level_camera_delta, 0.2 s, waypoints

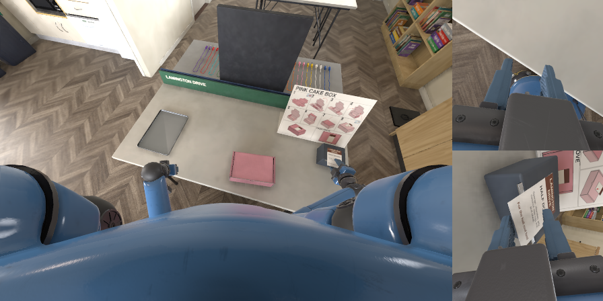R 584 753 297, 25 58 78, 18 -82 55, 40. L -280 738 263, -5 93 37, 99 0 13, 40. Base. Head 0 63. Camera 842, 0 89 45, 100 0 0

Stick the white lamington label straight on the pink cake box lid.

R500500500500500500460 L500500500 B500500500
